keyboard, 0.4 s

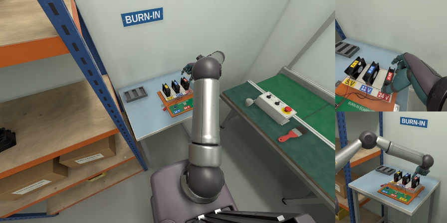R 126 586 727, -44 87 -22, -44 0 90, 56, tips 15 -2 125, 15 94 125, 6 44 74, -10 40 66, -21 39 60. Base. Camera 706, 0 81 59, 100 0 0

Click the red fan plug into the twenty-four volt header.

> a33 f3 s45 i3 l6 x28 thumb 1 14 -16 index 1 -14 -16
